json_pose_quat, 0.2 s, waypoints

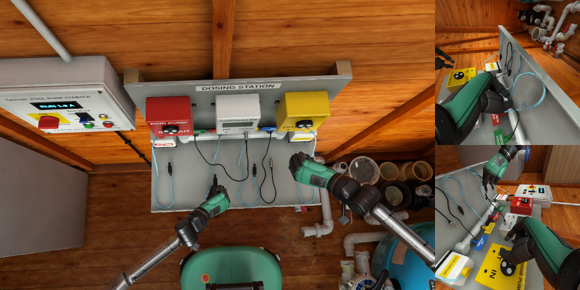R 523 -186 259, 76 0 -65, 0 100 0, 10, tips 15 29 124, 15 65 125, 6 43 74, -10 40 66, -22 39 60. L 465 68 70, 76 5 -65, -5 100 2, 0, tips 12 -37 125, 16 -54 126, 6 -44 65, -10 -42 58, -22 -41 53. Camera 333 77 1156, 26 -2 -97, -4 -100 1
{"right": {"position": [0.523, -0.186, 0.259], "rotation": [0.421, 0.000, 0.907, 0.001], "gripper": 0.010, "thumb": [0.015, 0.029, 0.124], "index": [0.015, 0.065, 0.125], "middle": [0.006, 0.043, 0.074], "ring": [-0.010, 0.040, 0.066], "little": [-0.022, 0.039, 0.060]}, "left": {"position": [0.465, 0.068, 0.070], "rotation": [0.419, -0.017, 0.907, 0.019], "gripper": 0.000, "thumb": [0.012, -0.037, 0.125], "index": [0.016, -0.054, 0.126], "middle": [0.006, -0.044, 0.065], "ring": [-0.010, -0.042, 0.058], "little": [-0.022, -0.041, 0.053]}}

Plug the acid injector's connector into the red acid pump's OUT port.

{"right": {"position": [0.524, -0.186, 0.258], "rotation": [0.419, 0.000, 0.908, 0.004], "index": [0.015, 0.065, 0.126], "ring": [-0.011, 0.040, 0.066], "little": [-0.021, 0.039, 0.060]}, "left": {"position": [0.480, 0.101, 0.113], "rotation": [0.409, 0.000, 0.912, 0.036], "gripper": 0.001, "thumb": [0.016, -0.053, 0.120], "index": [0.019, -0.038, 0.120], "middle": [0.006, -0.045, 0.063], "ring": [-0.010, -0.043, 0.056], "little": [-0.022, -0.042, 0.051]}}
